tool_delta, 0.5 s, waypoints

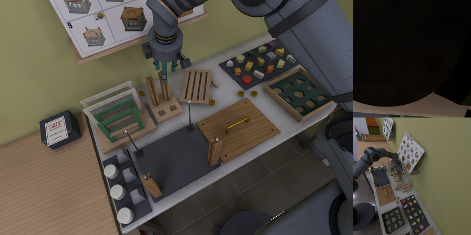R -87 492 548, -15 94 30, 8 -29 95, 54. Base. Camera 670, -7 82 56, 100 9 0

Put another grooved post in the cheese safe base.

R496493522506496500500
